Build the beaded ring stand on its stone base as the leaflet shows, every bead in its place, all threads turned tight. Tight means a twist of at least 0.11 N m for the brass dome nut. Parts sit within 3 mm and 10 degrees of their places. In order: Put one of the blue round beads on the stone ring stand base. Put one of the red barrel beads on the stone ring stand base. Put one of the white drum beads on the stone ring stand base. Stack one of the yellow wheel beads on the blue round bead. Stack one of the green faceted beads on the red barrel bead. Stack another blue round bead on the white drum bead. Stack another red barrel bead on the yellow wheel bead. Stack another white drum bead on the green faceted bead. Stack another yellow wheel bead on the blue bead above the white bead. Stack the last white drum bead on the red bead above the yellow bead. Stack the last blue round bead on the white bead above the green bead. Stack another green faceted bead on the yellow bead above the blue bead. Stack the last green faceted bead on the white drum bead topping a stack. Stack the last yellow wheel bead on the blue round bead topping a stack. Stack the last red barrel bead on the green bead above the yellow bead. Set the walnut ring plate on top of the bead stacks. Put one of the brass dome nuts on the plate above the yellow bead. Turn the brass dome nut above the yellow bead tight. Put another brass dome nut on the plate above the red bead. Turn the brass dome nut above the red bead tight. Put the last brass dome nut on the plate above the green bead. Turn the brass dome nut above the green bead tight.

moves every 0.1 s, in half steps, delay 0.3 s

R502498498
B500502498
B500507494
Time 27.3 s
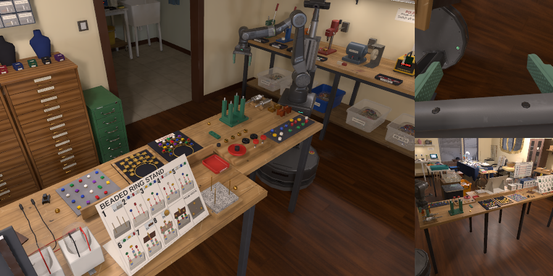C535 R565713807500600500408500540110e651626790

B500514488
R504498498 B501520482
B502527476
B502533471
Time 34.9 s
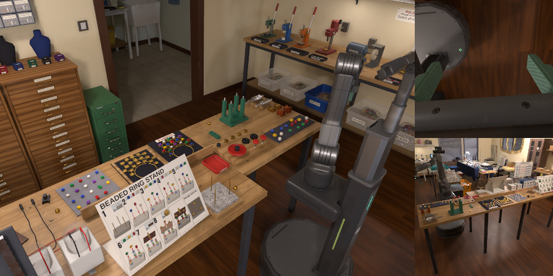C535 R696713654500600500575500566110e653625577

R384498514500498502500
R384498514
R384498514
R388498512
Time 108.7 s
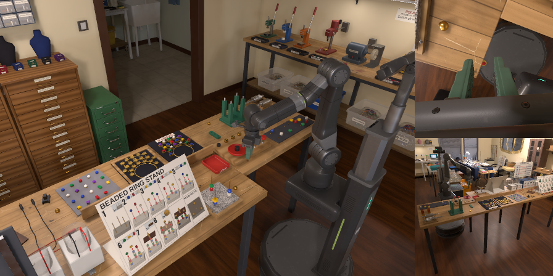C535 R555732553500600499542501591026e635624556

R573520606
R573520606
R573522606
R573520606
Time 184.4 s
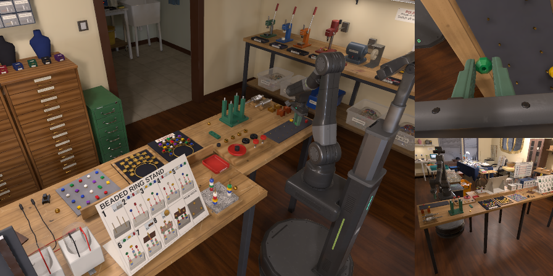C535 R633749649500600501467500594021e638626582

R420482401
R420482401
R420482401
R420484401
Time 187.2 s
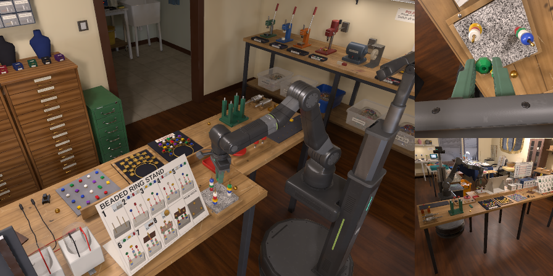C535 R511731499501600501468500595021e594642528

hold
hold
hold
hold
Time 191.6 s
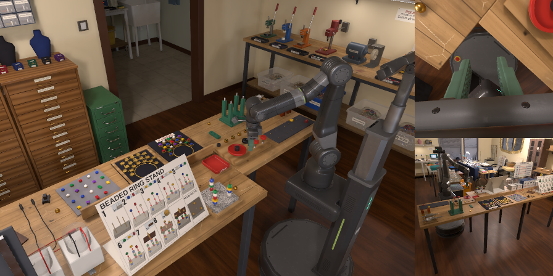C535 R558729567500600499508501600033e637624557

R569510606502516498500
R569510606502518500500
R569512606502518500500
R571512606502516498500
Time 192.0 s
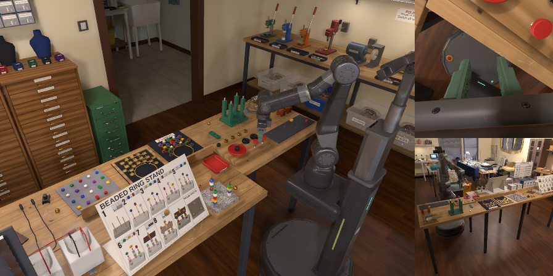C535 R575732593500600500522501597033e645623558

R569510606502516498500
R569510606502518498500
R571512606502518498500
R569512608502516498500
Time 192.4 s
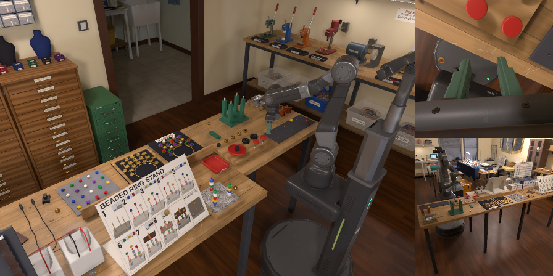C535 R591734616499600499535501594033e644623560

R569510608502516498500
R569510608502516498500
R571512606502518498500
R571512606502518498500
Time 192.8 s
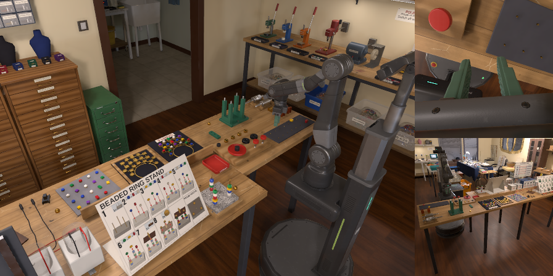C535 R605737637499600499546501589033e638624569

R569512608502516498500
R569512608500516498500
R571512606500516500500
R571510606502518500500
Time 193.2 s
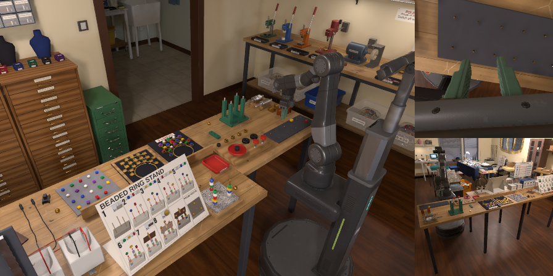C535 R620739660500600500557500582033e635628586

R566522600502516498500
R557542587502514498500
R540558561502510498500
R517568528
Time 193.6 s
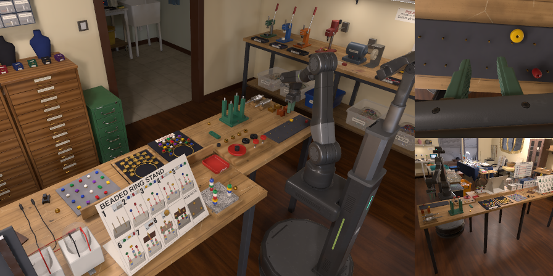C535 R635743683499600499567501574033e636635605

R503554506
R500524498
hold
hold
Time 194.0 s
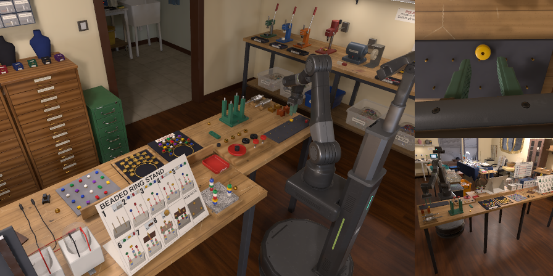C535 R641756691500600500570500571033e637642617

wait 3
R498498496
R497498494
hold
hold
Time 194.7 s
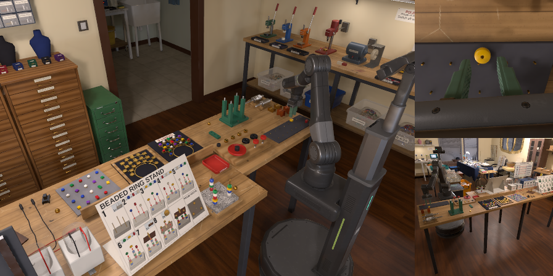C535 R641756691500600500570500571033e636642617

hold
R502516496
R502534496
R500538496
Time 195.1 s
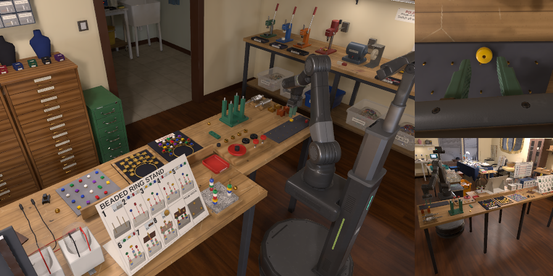C535 R640756691500600500570500571033e636641617

R498532498500500500487
R500520498
hold
R500498496
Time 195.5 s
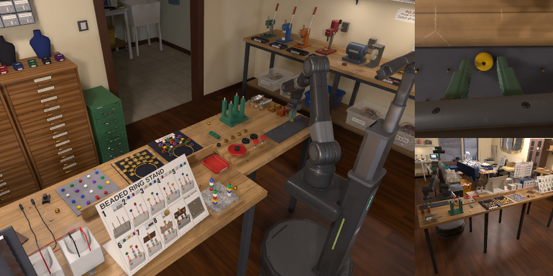C535 R640765691500600500570500571033e636644621

R498492496
R498466496
R493440489
R466440456
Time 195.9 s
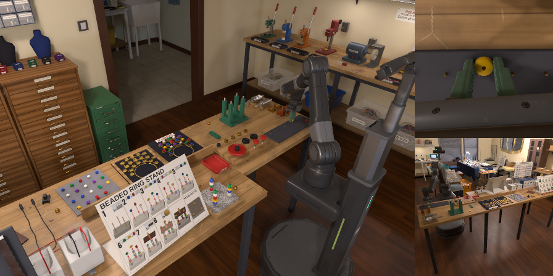C535 R640765691500600500570500571024e636645621

R440454423500498500500
R426468406500496500500
R422478401
R422480399500498502500
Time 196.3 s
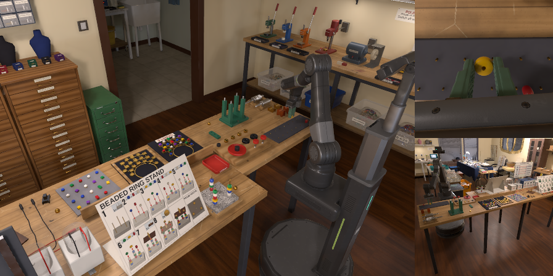C535 R631752679500600500569499572024e634637609

R422480399498496502500
R422480399
R422482401500498500500
R422482401500496500500
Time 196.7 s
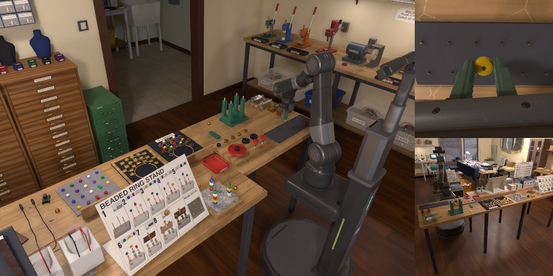C535 R616749660500600500568500573024e631630591

R420480399
R420480399498498502500
R422482401498496502500
R422482403
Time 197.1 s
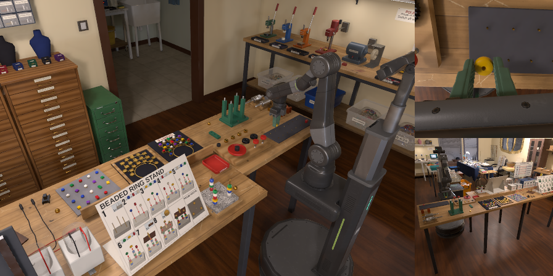C535 R596744635501600501566499575024e631626575

R422480401498498502500
R420480401498496502500
R420482401
R420482401498498502500
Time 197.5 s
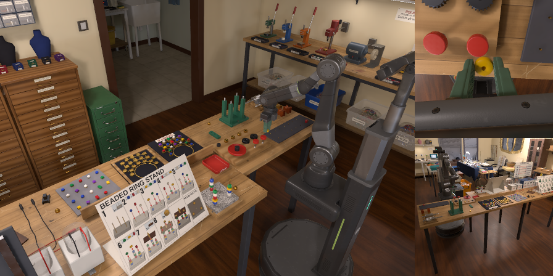C535 R581740616501600501565499576024e634624566

R420480401498498502500
R422480401498496500500
R420482401
R420482401498498502500
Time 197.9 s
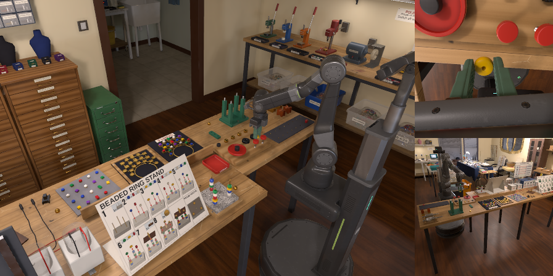C535 R564736594500600501563499577024e632624561

R420482401498496502500
R420482401
R420482403500498502500
R420482403500496502500
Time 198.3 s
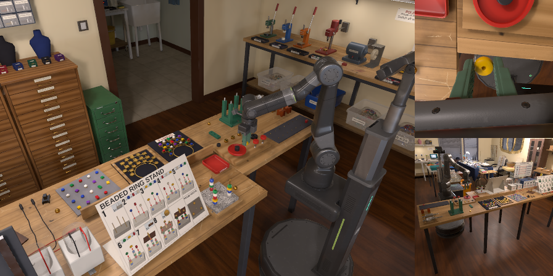C535 R544732569500600500561499579024e624626557

R420484401498496500500
R420490401
R420498401498498502500
R420508401498496502500
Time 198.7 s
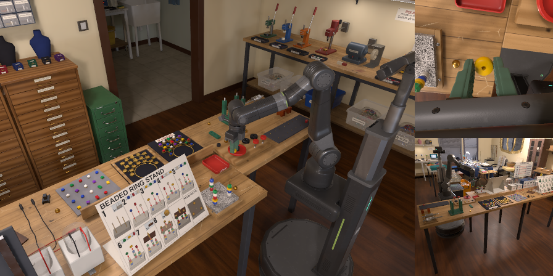C535 R527728547501600501559499581024e612629551

R424514405
R436516421
R452514441500498502500
R473506467
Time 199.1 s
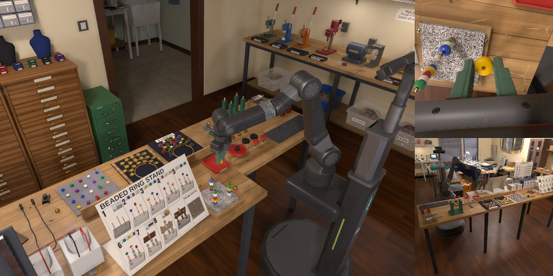C535 R512730528500600500558499582024e597637541

hold
hold
hold
hold
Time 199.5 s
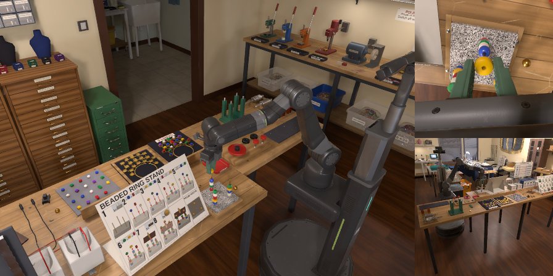C535 R505732520500600500557500582024e591641536

hold
R502500502
R504500504
hold
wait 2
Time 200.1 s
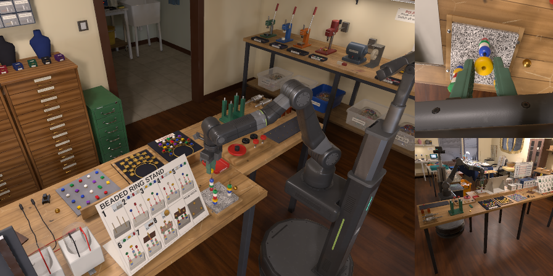C535 R505732520500600500557500582024e591641536

R504512498
R509526495
R506526497
R504520500
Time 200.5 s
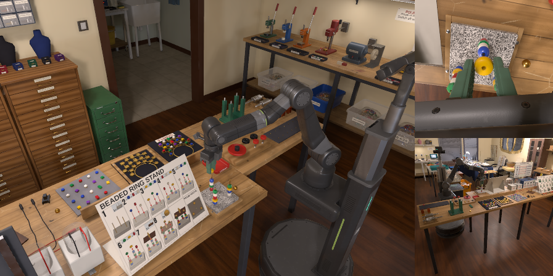C535 R505734520500600500557500582024e591641536

R502526502
R502532500
R502522500
hold
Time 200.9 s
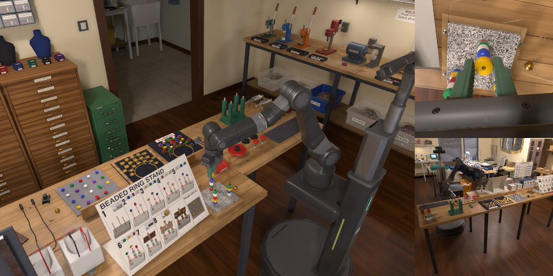C535 R506740520500600500557500582024e589643535

hold
hold
hold
R502500502500500500510
R502500502500500500509
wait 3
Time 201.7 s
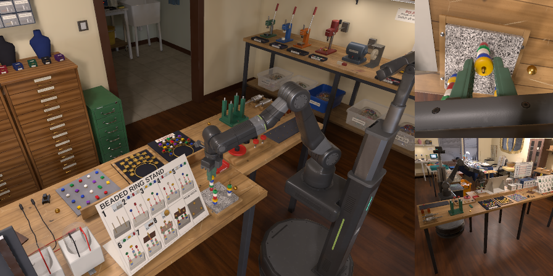C535 R506742520500600500557500582024e588643535

R502498500
R504482502
R508452505
R528438525500500500493
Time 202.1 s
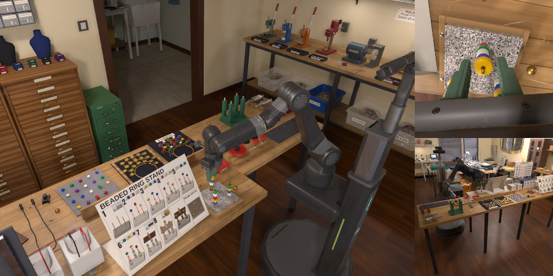C535 R506742520500600500557500582033e588643535

R560448557500498500500
R582460579
R589466588500498500500
R591476588500496500500
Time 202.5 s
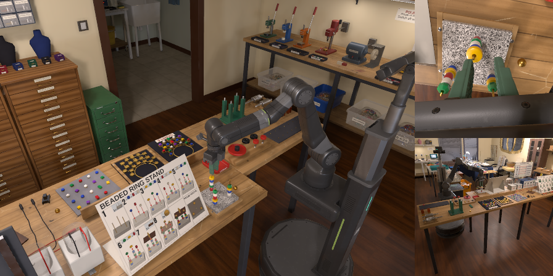C535 R512732526500600500556500583026e597637540

R591484590
R591494592500498498500
R589504592500498498500
R589512592502496498500
